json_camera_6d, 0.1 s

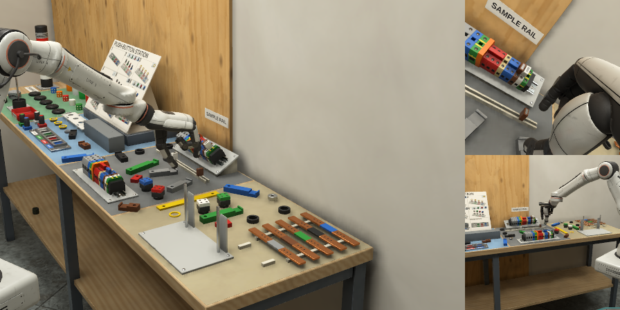R -143 7 1922, 25 86 45, 85 -42 32, 33, tips 22 28 176, 22 103 178, 9 62 104, -14 57 93, -30 56 84. Base. Camera 1532, 0 -94 -34
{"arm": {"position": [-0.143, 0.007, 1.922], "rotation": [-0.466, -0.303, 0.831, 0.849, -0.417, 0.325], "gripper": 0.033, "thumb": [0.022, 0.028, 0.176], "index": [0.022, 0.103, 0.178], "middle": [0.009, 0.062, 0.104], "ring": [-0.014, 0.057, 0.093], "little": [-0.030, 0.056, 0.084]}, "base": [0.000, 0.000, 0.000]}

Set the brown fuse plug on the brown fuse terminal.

{"arm": {"position": [-0.135, 0.022, 1.932], "rotation": [-0.465, -0.304, 0.831, 0.846, -0.428, 0.317], "gripper": 0.034, "thumb": [0.022, 0.027, 0.176], "index": [0.022, 0.105, 0.178], "middle": [0.009, 0.062, 0.105], "ring": [-0.014, 0.057, 0.094], "little": [-0.030, 0.056, 0.085]}, "base": [0.000, 0.000, 0.000]}
